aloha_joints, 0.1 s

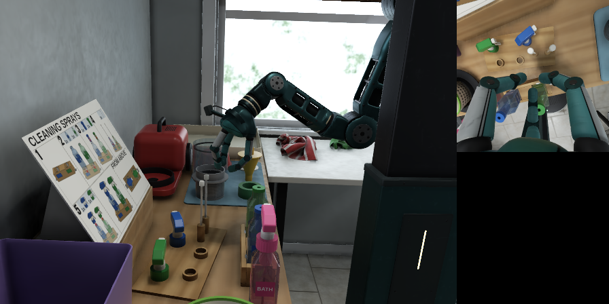R joints -87 9 114 26 -75 140, 53 446 244, 0 29 -96, 61 -76 -22, 25, tips 0 -21 151, 18 10 151, -17 10 151. Torso joints 797. Base. Camera -972 504 602, 95 -6 -30, -5 -100 3
[-1.525, 0.150, 1.987, 0.452, -1.301, 2.444, 0.17, 0.000, -0.021, 0.151, 0.018, 0.010, 0.151, -0.017, 0.010, 0.151, 0.797, 0.000, 0.000, 0.000]

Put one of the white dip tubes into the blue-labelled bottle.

[-1.497, 0.216, 1.892, 0.494, -1.232, 2.387, 0.03, 0.000, -0.013, 0.148, 0.008, 0.004, 0.147, -0.007, 0.004, 0.146, 0.797, 0.000, 0.000, -0.001]
